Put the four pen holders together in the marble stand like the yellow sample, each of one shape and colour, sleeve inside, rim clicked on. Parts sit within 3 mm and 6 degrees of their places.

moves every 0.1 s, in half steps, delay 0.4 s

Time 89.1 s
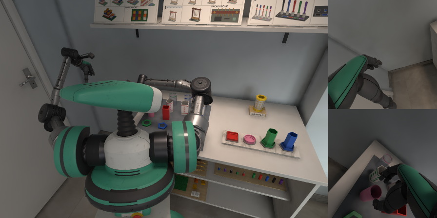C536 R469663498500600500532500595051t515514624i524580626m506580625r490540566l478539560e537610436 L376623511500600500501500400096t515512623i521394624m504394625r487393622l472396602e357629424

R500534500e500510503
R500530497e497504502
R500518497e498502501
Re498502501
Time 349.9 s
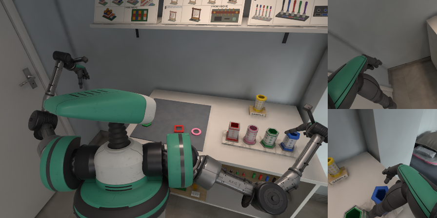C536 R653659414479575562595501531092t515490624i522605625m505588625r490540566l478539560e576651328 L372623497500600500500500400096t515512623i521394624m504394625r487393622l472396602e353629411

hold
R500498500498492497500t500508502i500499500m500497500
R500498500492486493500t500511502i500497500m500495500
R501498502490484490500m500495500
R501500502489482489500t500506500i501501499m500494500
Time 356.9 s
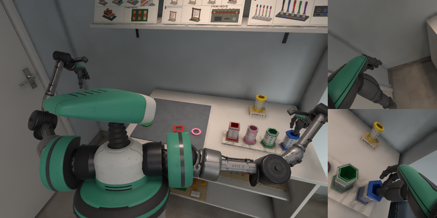C536 R653662414500600500532500595010t516542625i523584625m506551626r490540566l479539560e582638345 L372623497500600500500500400096t515512623i521394624m504394625r487393622l472396602e353629411

Ri500495500
Rt499499499i500493500m500502499
Rt499488499i500489500m500512499
Rt499484499i500494500m500515499
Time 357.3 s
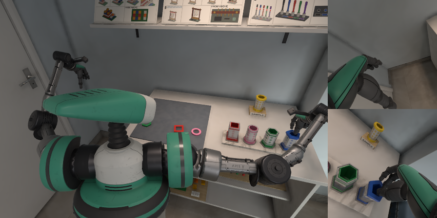C536 R653662414500600500532500595007t516542625i523578625m506551626r490540566l479539560e582638345 L372623497500600500500500400096t515512623i521394624m504394625r487393622l472396602e353629411

Rt500486500m500513500
hold
hold
Rt500502500
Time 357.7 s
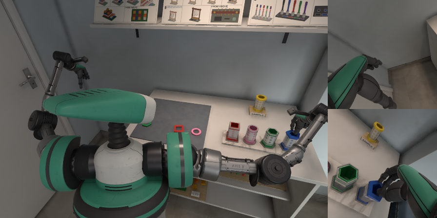C536 R653662414500600500532500595006t515540625i524569625m506554625r490540566l479539560e582638345 L372623497500600500500500400096t515512623i521394624m504394625r487393622l472396602e353629411

Rt500507500i500495500m500495500
Rt500506500
Rt500505500i500495500m500495500
Rt500505500i500495500m500495500
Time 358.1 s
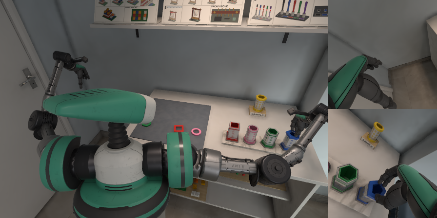C536 R653662414500600500532500595025t515527625i523567625m506567625r490540566l479539560e582638345 L372623497500600500500500400096t515512623i521394624m504394625r487393622l472396602e353629411

Ri500495500m500495500
Rt500505500i500495500m500495500
Rt500505500i500495500m500495500
Rt500505500i500495500m500495500
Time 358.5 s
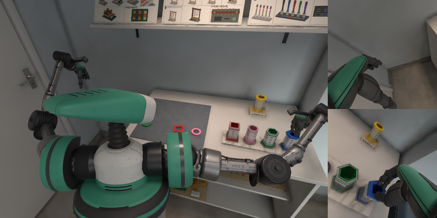C536 R653662414500600500532500595013t515533625i524561625m506562625r490540566l479539560e582638345 L372623497500600500500500400096t515512623i521394624m504394625r487393622l472396602e353629411

Rt500505500i500495500m500495500
Rt500503499i500498499m500499499
Rt500507498i499497499m500497499r500500498l500500499
Rt501512496i499495498m500495498r500500497l500500497
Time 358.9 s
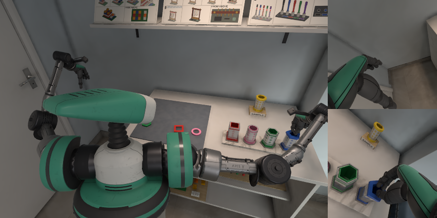C536 R653662414500600500532500595001t515539625i524555626m506556625r490540566l479539560e582638345 L372623497500600500500500400096t515512623i521394624m504394625r487393622l472396602e353629411

Rt501515494i498493497m499493497r500500497
Rt500505498i500497499m500498499r500500497l501500497
Rt500502499i500498499m500499499r500500497l501500497
R500502500r500500497
R498508501r500501498l500501499
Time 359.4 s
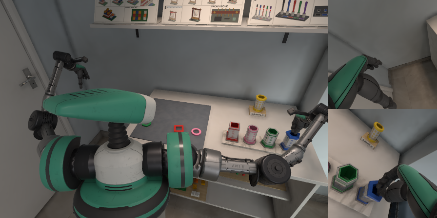C536 R653662414500600500532500595000t515544624i524552625m506552625r490540565l479539559e582638345 L372623497500600500500500400096t515512623i521394624m504394625r487393622l472396602e353629411

R499514498
R499516498
R499516498
R500514500
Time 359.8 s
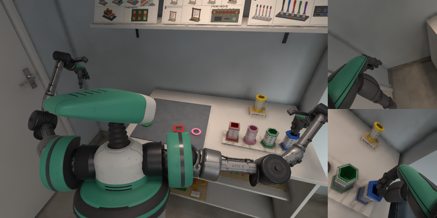C536 R653663414500600500532500595000t515543624i524552625m506552625r490540561l479539555e582638345 L372623497500600500500500400096t515512623i521394624m504394625r487393622l472396602e353629411

R500516497t501506498i499497499m500498499e499510498
R504522495t501511496i498495498m499497498r499501499l500500499e499512498
R504526495t501514495i498494498m499496498r499501498l500501498
R505528494t501513495
